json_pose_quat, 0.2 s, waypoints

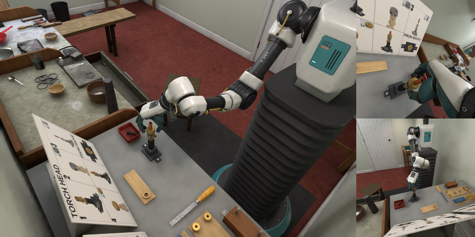R 563 -302 157, -1 0 -100, 71 -70 -1, 39, tips 15 20 124, 24 74 126, 6 74 125, -10 41 61, -22 40 56. Base. Camera 887 204 828, -47 -52 -71, -78 63 6
{"arm": {"position": [0.563, -0.302, 0.157], "rotation": [0.002, -0.922, -0.386, 0.005], "gripper": 0.039, "thumb": [0.015, 0.020, 0.124], "index": [0.024, 0.074, 0.126], "middle": [0.006, 0.074, 0.125], "ring": [-0.010, 0.041, 0.061], "little": [-0.022, 0.040, 0.056]}, "base": [0.000, 0.000, 0.000]}

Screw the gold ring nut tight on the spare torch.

{"arm": {"position": [0.562, -0.303, 0.157], "rotation": [0.003, -0.683, -0.730, 0.004], "gripper": 0.038, "thumb": [0.014, 0.020, 0.124], "index": [0.024, 0.075, 0.126], "middle": [0.006, 0.073, 0.125], "ring": [-0.010, 0.041, 0.065], "little": [-0.021, 0.039, 0.059]}, "base": [0.000, 0.001, 0.000]}
